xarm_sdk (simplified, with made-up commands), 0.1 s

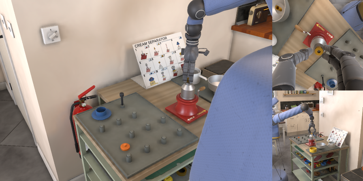R 708 -187 220, 0 1 -100, -75 66 0, 30, tips 0 -27 176, 15 26 178, -15 25 178. Base. Camera -289 521 849, 80 -33 -51, -39 -92 -3
arm.set_servo_cartesian([707.6, -186.7, 219.8, 179.8, 0.3, -131.1])
arm.set_gripper_position(167)
arm.move_thumb(0.0, -26.9, 176.4)
arm.move_index(15.2, 25.8, 177.9)
arm.move_middle(-15.2, 25.1, 177.8)
base.move(0.0, 0.0, 0.0)

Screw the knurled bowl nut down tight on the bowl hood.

arm.set_servo_cartesian([708.8, -185.0, 219.7, 180.1, 0.3, -106.6])
arm.set_gripper_position(169)
arm.move_thumb(0.0, -26.7, 176.4)
arm.move_index(15.2, 25.5, 177.9)
arm.move_middle(-15.2, 25.6, 177.7)
